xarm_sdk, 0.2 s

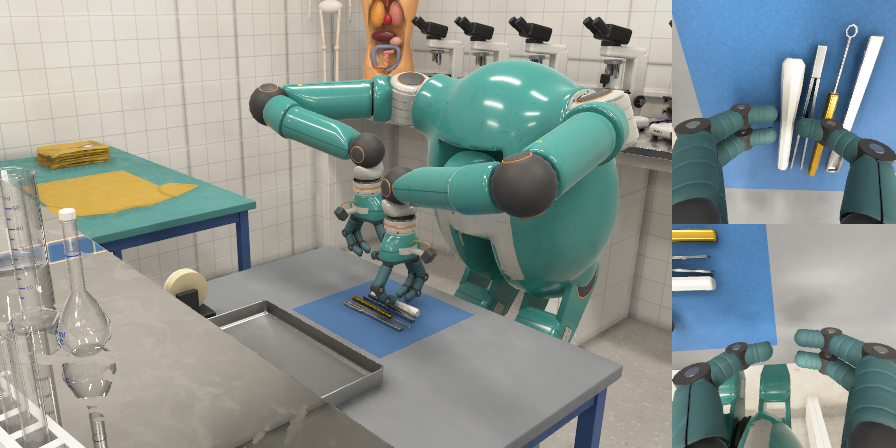R 292 -136 52, -5 -2 -100, 0 -100 2, 19, tips 0 -19 129, 12 17 130, -12 17 130. L 345 7 14, 0 0 -100, 100 0 0, 16, tips 0 19 129, 12 -14 130, -12 -14 130. Base. Camera 1178 817 556, -61 -73 -31, -77 64 -1
right.set_servo_cartesian([292.4, -135.8, 52.1, 178.7, 3.1, -0.1])
right.set_gripper_position(130)
right.move_thumb(0.0, -19.0, 129.1)
right.move_index(11.5, 17.4, 130.4)
right.move_middle(-11.5, 17.3, 130.1)
left.set_servo_cartesian([345.5, 7.4, 13.6, -179.9, 0.0, 89.7])
left.set_gripper_position(108)
left.move_thumb(0.0, 19.1, 129.1)
left.move_index(11.5, -13.9, 130.3)
left.move_middle(-11.5, -14.1, 130.1)
base.move(0.0, 0.0, 0.0)

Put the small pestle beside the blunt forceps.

right.set_servo_cartesian([292.4, -135.7, 52.0, 178.8, 3.1, -0.1])
right.set_gripper_position(127)
right.move_thumb(0.0, -18.6, 129.4)
right.move_index(11.5, 16.8, 130.3)
right.move_middle(-11.5, 17.4, 130.0)
left.set_servo_cartesian([345.5, 7.3, 25.0, -179.9, 0.0, 89.5])
left.set_gripper_position(175)
left.move_thumb(0.0, 22.2, 129.5)
left.move_index(11.5, -20.5, 130.4)
left.move_middle(-11.5, -21.3, 130.3)
